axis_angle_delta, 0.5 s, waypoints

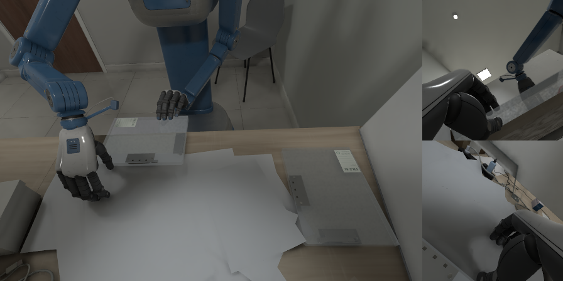R 745 -195 774, -4 0 -100, 99 10 -4, 80, tips 23 18 177, 30 120 178, 6 118 178, -18 115 173, -39 119 155. L 459 -53 760, 99 -15 -7, -7 1 -100, 14, tips 22 -49 176, 30 -83 178, 6 -84 178, -18 -84 173, -39 -82 155. Camera 1087 177 1358, -64 -4 -77, 0 100 -5

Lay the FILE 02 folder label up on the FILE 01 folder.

right position: -1.0 -0.1 -0.6; rotation: 0.16 0.95 -0.28 0.6; gripper: 11.2; thumb: -0.2 -2.2 -0.1; index: 0.0 1.3 -0.1; middle: 0.0 1.2 0.0; ring: 0.0 0.9 0.0; little: 0.1 0.6 0.0
left position: -1.4 -0.2 0.0; rotation: -0.79 0.56 0.24 0.3; gripper: 0.0; thumb: 0.2 -2.3 -0.8; index: -0.1 1.5 -0.5; middle: 0.0 0.6 -0.2; ring: 0.1 0.4 -0.2; little: 0.1 0.1 -0.1
